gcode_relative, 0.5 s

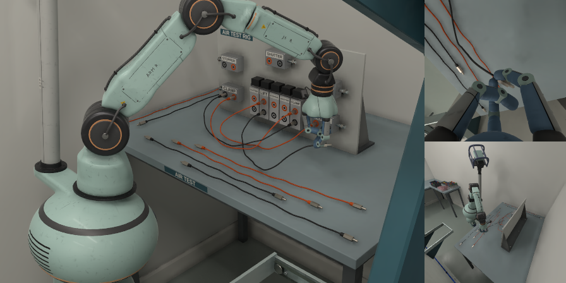R 455 -294 125, -3 4 -100, 61 -79 -5, 15, tips 0 28 101, 9 1 142, -9 1 142. Base. Camera -644 -1115 778, 59 68 -43, 74 -67 -4

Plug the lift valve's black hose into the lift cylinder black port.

G91 G1 X21.2 Y36.4 Z9.5 A-2.0 B-1.5 C19.6 S0.2
